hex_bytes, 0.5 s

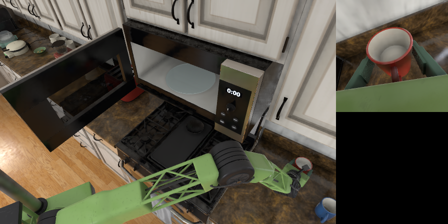R 629 1108 610, 69 38 62, 67 0 -74, 79. Base. Camera 1231, -6 72 69, 100 8 0

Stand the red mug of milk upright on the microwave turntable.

88A8183BA800800800600800800800
